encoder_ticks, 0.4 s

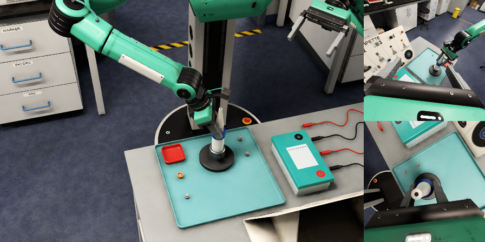R joints 101 47 -124 114 -87 36 -13, 537 -145 151, 13 45 -88, 96 -28 0, 42. L joints 48 38 -24 135 -114 80 15, 513 107 421, 54 -68 -49, -79 -61 -3, 110. Torso joints 696. Camera 1448 -444 1191, -67 14 -73, 20 98 0
3199,2587,642,3348,1060,2458,1903,42,2590,2478,1776,3585,752,2959,2219,110,696

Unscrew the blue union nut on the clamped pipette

3053,2569,836,3213,1264,2712,1306,33,2582,2478,1777,3586,748,2956,2216,110,700
